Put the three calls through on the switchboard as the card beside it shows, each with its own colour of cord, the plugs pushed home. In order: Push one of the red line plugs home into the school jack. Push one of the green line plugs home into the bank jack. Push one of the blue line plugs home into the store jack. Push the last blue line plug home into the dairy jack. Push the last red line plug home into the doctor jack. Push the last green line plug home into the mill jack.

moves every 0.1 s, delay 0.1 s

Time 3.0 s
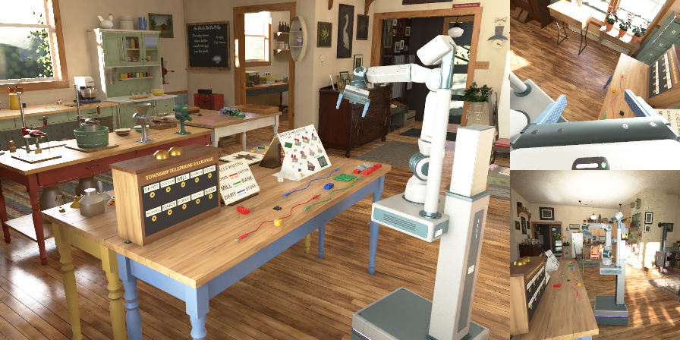C515 R611561726467563430406472519110e702526717

hold
B500500502
B500500506
B500500512
B500500519
B500500525
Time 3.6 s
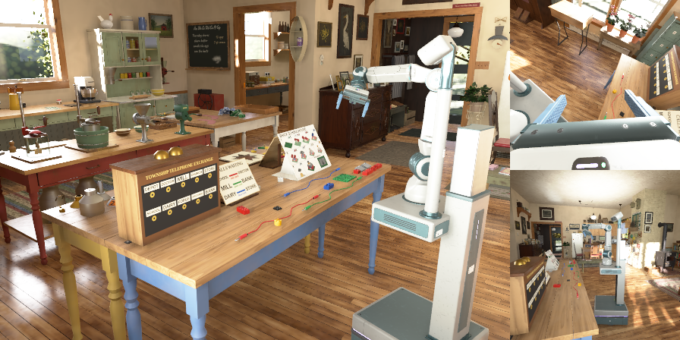C515 R610561724468563429406472517110e702526717

B500500530
B500500535
R500500499 B500500541
B500500546
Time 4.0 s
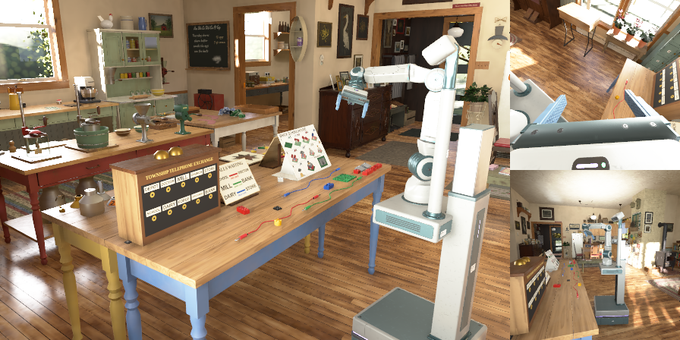C515 R608561716474563427405472510110e701526716

B500500551
B500500555
B500500560
B500500564
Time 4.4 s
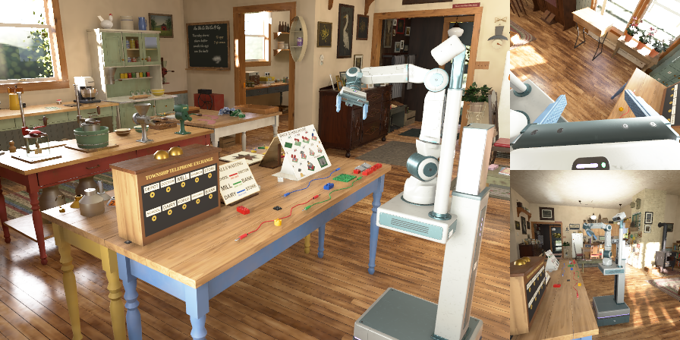C515 R607561700486563424404472494110e698526716

B500500569
B500500573
B500500576
B500500579
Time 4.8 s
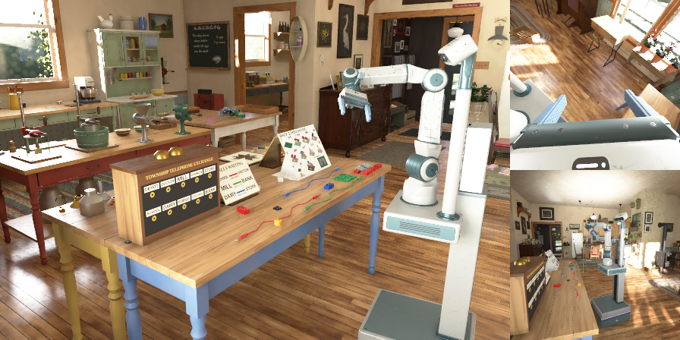C515 R609561680502563423407472475110e695526714

B500500582
B500500584
R500500499 B500500586
B500500588
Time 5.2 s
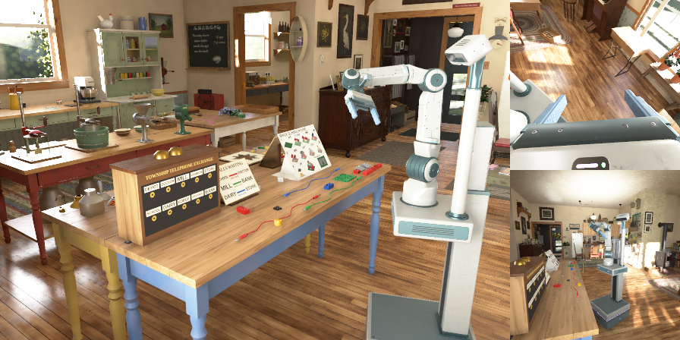C515 R617561659520563425416472453110e692526711

B500500589
B500500590
B500500590
B500500590
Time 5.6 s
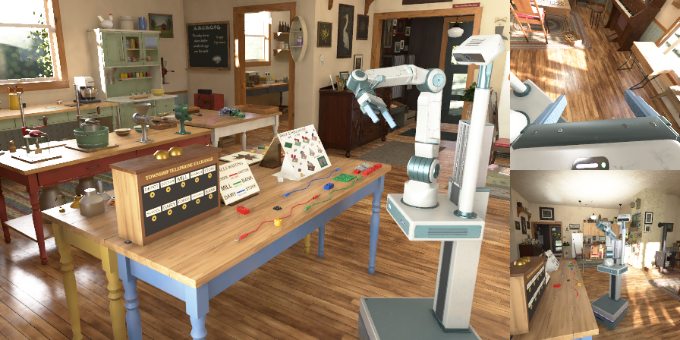C515 R630561637539563433431472433110e689526708

B500500589
B500500588
B500500587
B500500586
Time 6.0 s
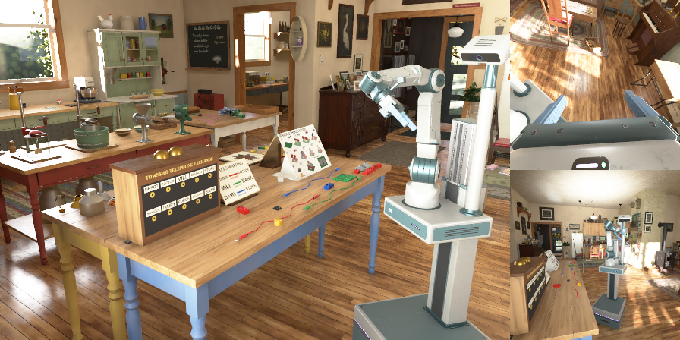C515 R649561621555563445450472418110e688526704

B500500583
B500500581
B500500577
B500500574
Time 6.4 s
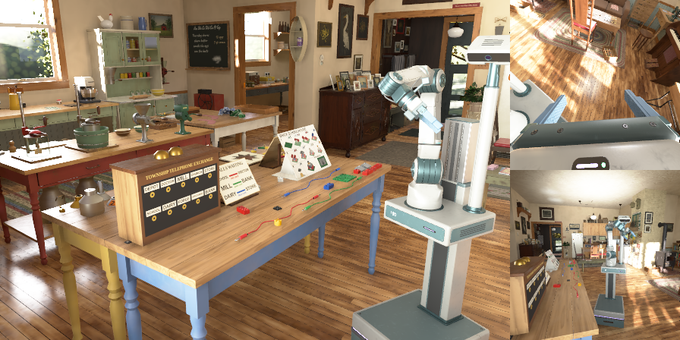C515 R669561610566563460471472408110e688526700

B500500570
B500500567
B500500563
B500500558
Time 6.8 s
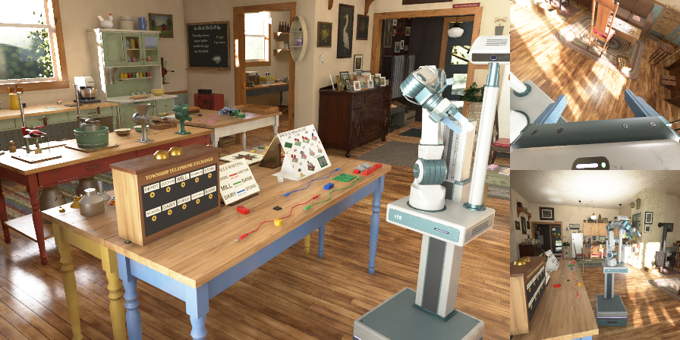C515 R688561605573563474490472405110e688526697

R499500501 B500500553
B500500548
B500500543
B500500537
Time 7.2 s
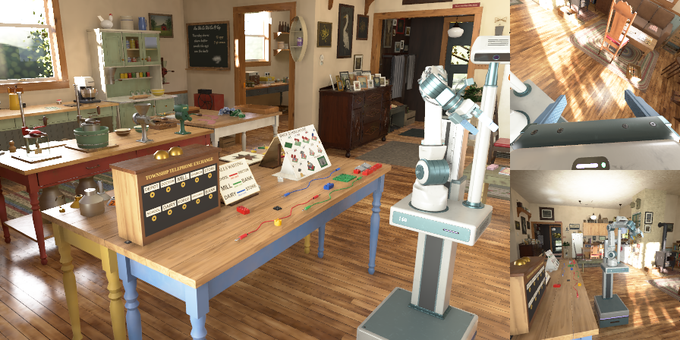C515 R701561604576563484503472404110e688526695

B500500531
B500500526
B500500520
B500500515
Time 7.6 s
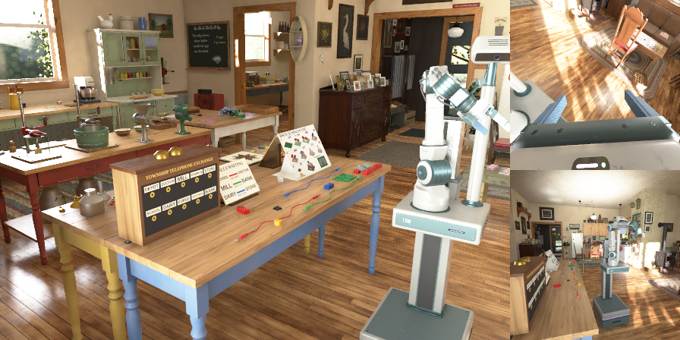C515 R711561604577563491513472405110e689526694

R499500500 B500500508
B501500502
B505500494
B511500484
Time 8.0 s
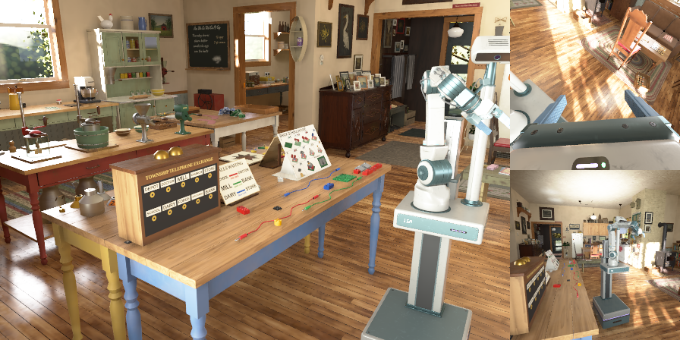C515 R713561604577563494516472405110e689526693

B519499472
R498500499 B526499461
B533499453
B539498446
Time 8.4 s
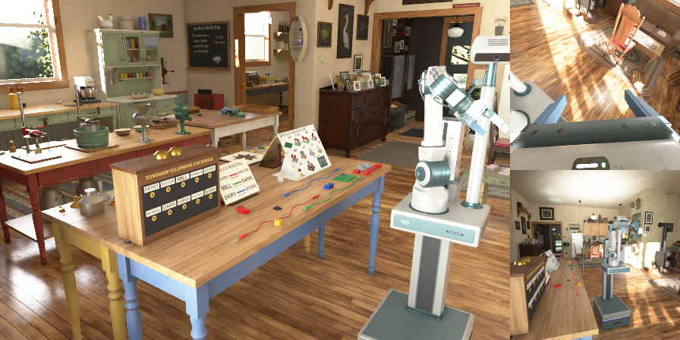C515 R700561596576563487507472404110e682526686

B544497438
B549497431
B553496428
R499500500 B556496423
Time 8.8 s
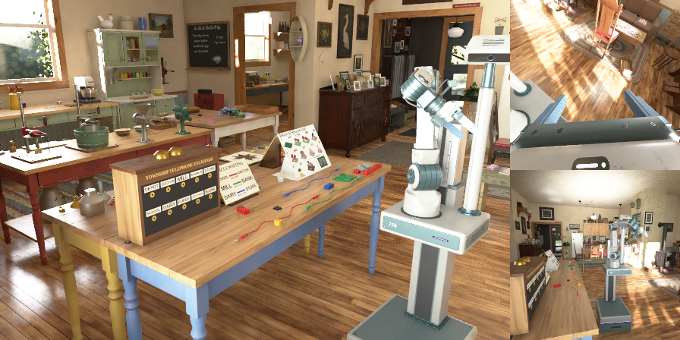C515 R674561585573563475492472404110e672526677

B558496420
B559495419
B559495417
B559495418
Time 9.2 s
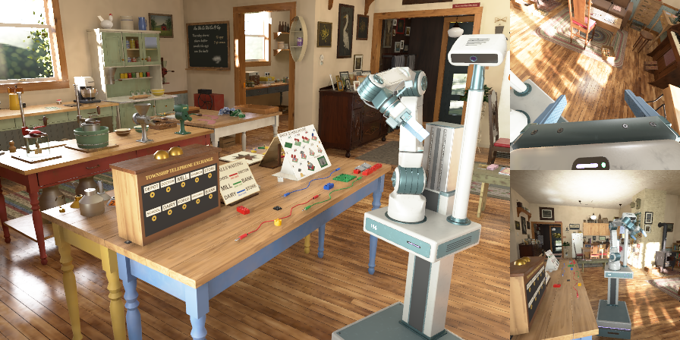C515 R627561576564563457467472410110e647526664

B558495423
B555496425
B551496430
B547496435
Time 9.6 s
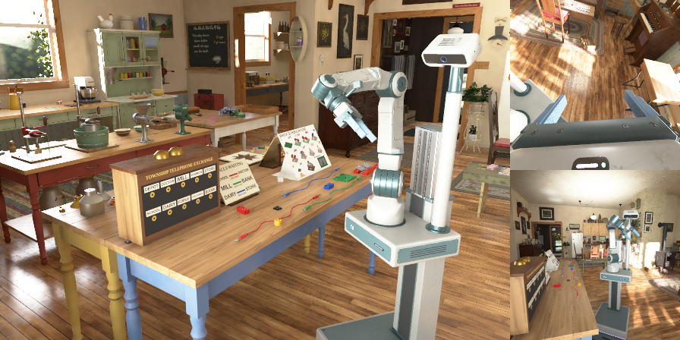C515 R590561577554563444449472419110e631526660

B543497441
B537497451
B531498460
B524498468
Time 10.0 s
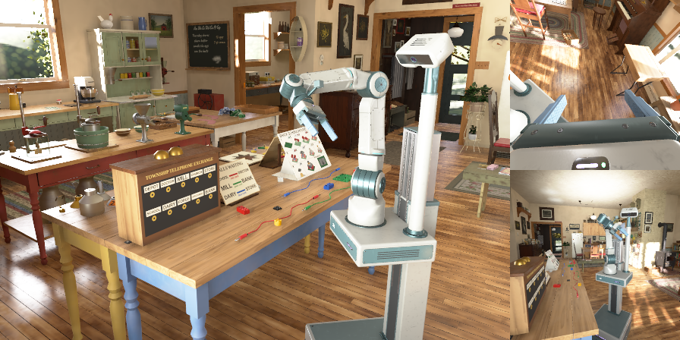C515 R558561585543563436435472429110e614526659

B517499479
R501499499 B510499488
R502499499
hold
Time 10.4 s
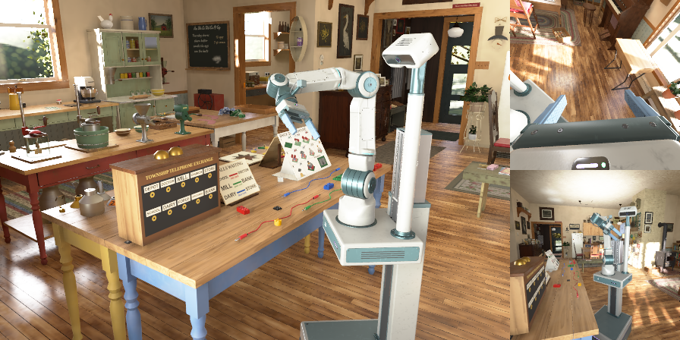C515 R546560589538563433430472434110e606526659

hold
hold
hold
hold
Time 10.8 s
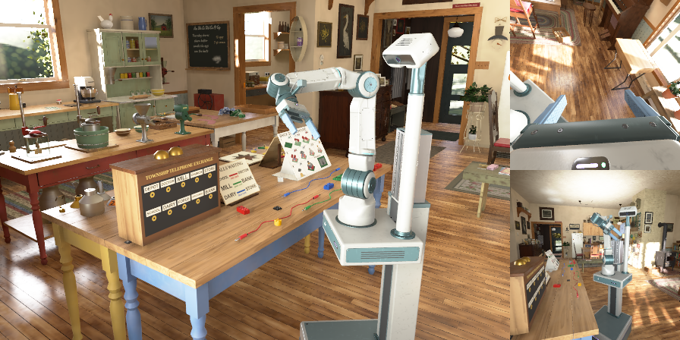C515 R546560589538563433431472434110e606526659

hold
hold
hold
hold
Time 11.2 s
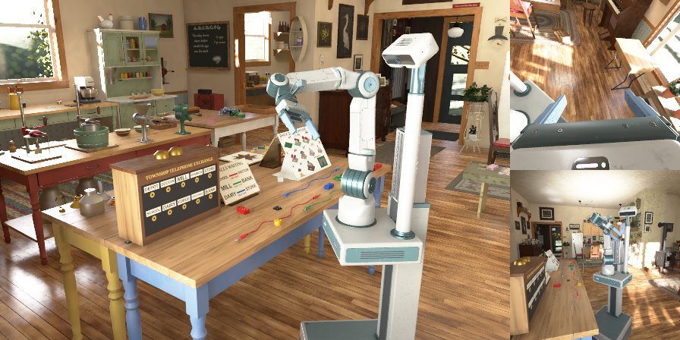C515 R546560589538563433430472434110e606526659

R498503504
R495507508500501500497
R490513516500503499500
R486520522501506499489
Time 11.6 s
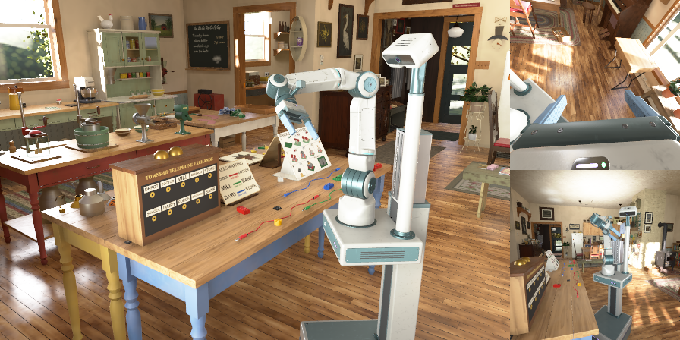C515 R545562592537563432430472435107e606526659

R481527529502511498500
R478532534502516498492
R476536537502518497500
R477537537502518497493
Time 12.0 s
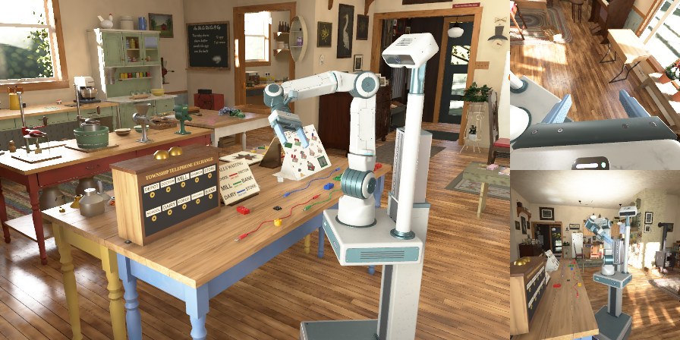C515 R536574604527564428418475448091e607526660

R477539536502518497500
R478539535502519497492
R478540535502519496500
R479541534502518496492
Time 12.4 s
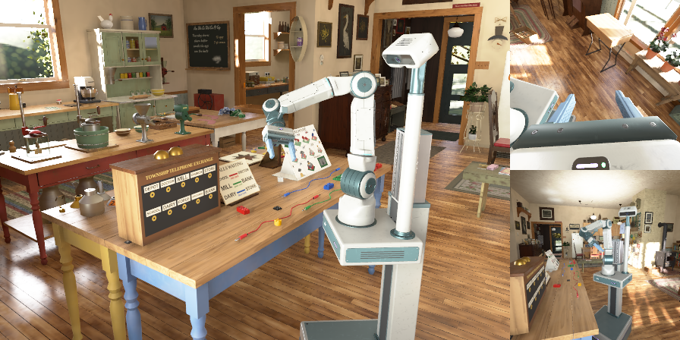C515 R526591619510564424406481471076e603526657

R479542534502518497500
R480542533501518497492
R480543532501519496500
R480545531501519496493
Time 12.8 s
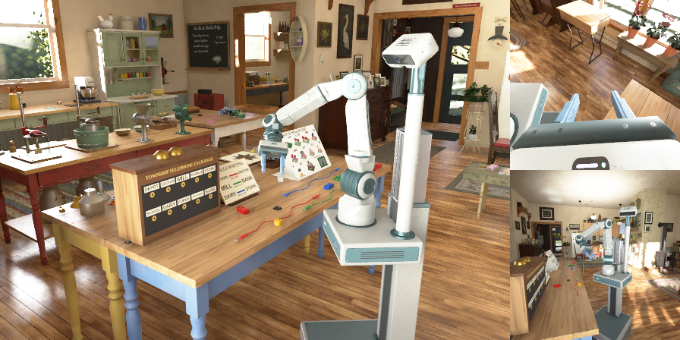C515 R518608633493565424401486497060e591526651

R481546530500518497500e453511481
R482546529500518497492e449515482
R482547526500518496500
R483548525499519496492
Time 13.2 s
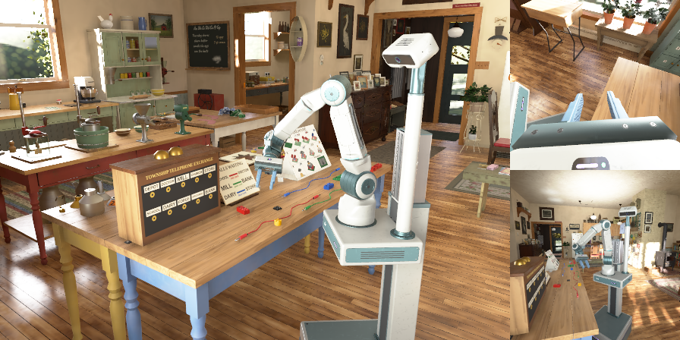C515 R510625644479565427402491520045e575530645

R483550523499519497500
R484551520499518497493
R485552516499518497500e452532500
R487552512499517497500e455534500
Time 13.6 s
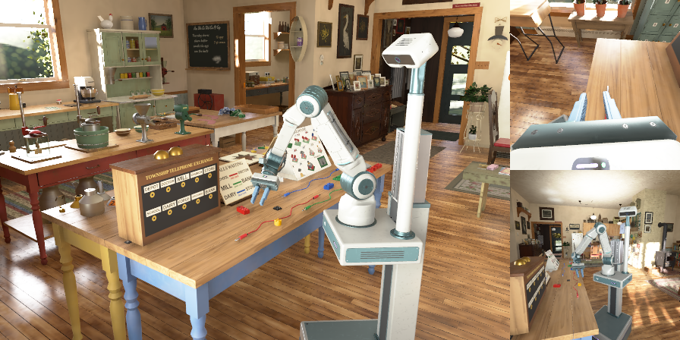C515 R503646654464566434411496545030e554541644

R490546506499512498500e462532501
R493537502500506499500
R495526500
R497516499500501500497
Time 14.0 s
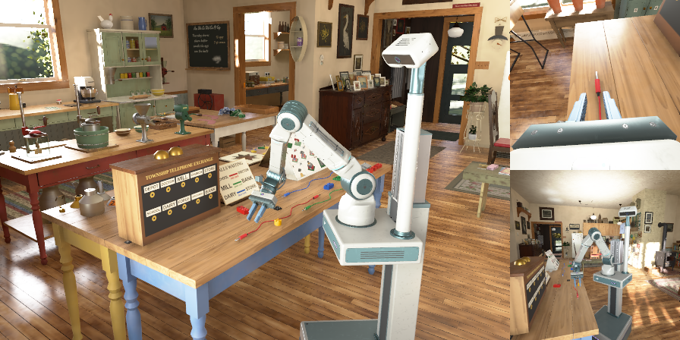C515 R498666657455566440420500560030e537554644

R499507499500501500497
hold
hold
hold
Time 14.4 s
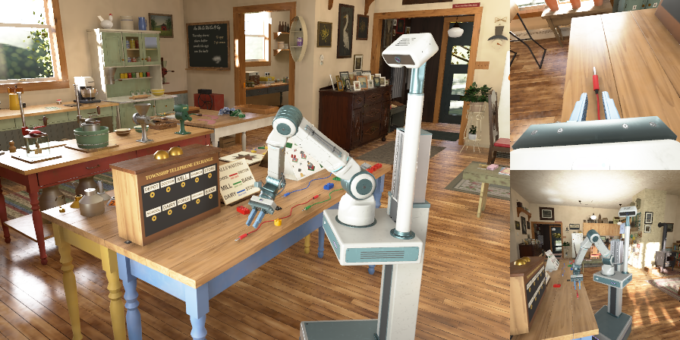C515 R497670657454566441421500561027e534558644

hold
hold
R495501495500499500500
R489502489
R485503484500499500500
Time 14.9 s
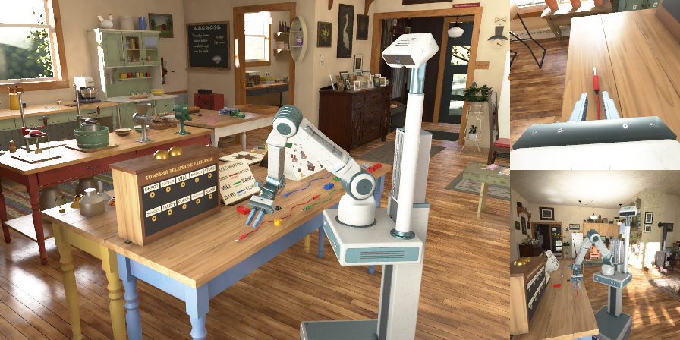C515 R496670655454566440421500561027e534558643

R484504482
R485506483
R488507486
R493506492
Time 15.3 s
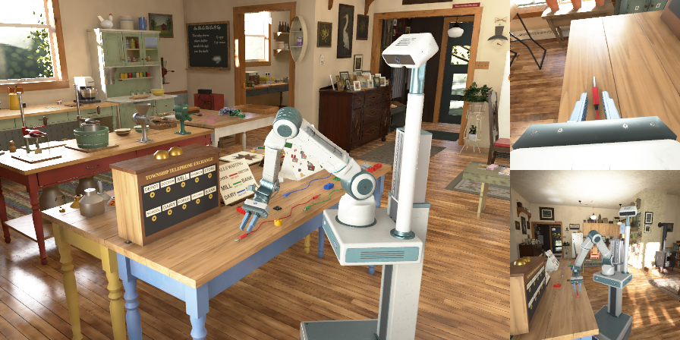C515 R490673648455566440420500560027e533560639

R497505496
hold
R500501500500499500500
hold
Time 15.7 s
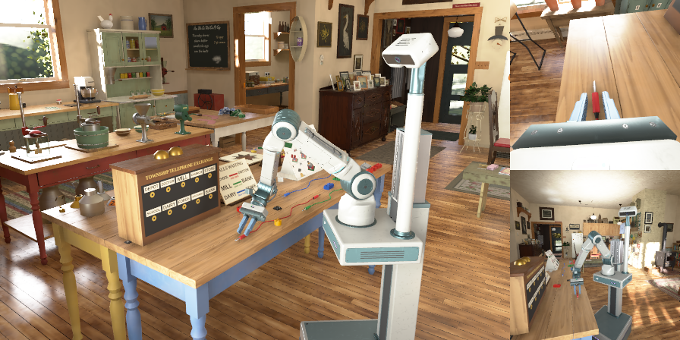C515 R489674646455566440420500560027e532561639

hold
R500500500
R500502500e498503496
R500504500
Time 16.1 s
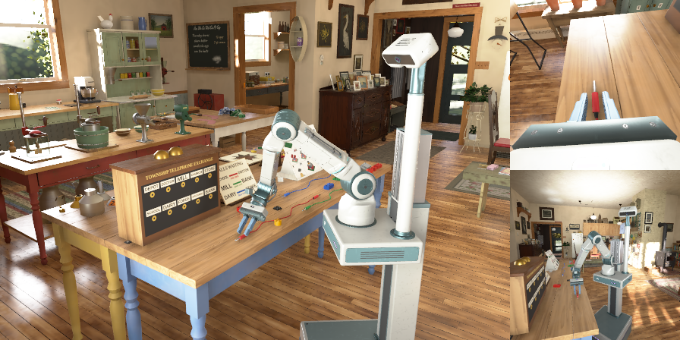C515 R488674647455566440420500560027e532561639

R500506500
R500506500
R500506500
R500506500
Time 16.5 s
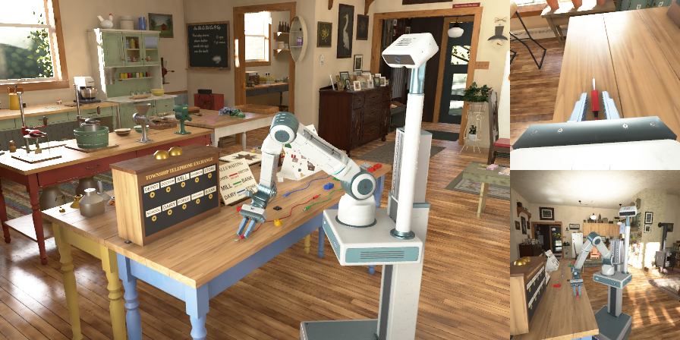C515 R488677647455566440420500560027e530563638

R500506500
R500506500
R500500500 B500500500
hold
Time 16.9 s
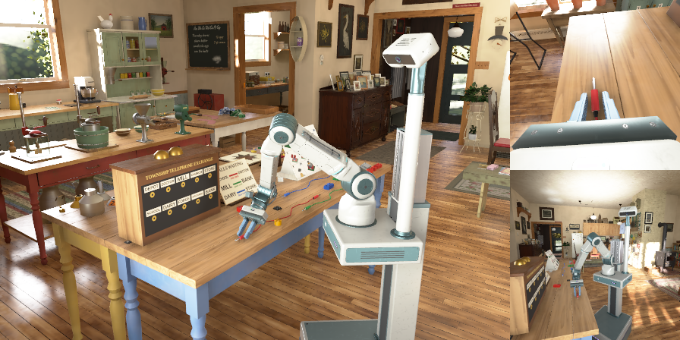C515 R488678646455566439420500560027e529564639

hold
hold
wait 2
R501500500500500500473
hold
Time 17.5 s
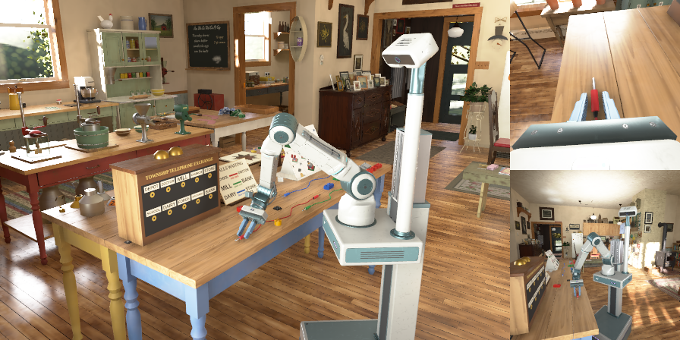C515 R488678646455566440420500560027e530564638

hold
hold
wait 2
R500494500
R499486500
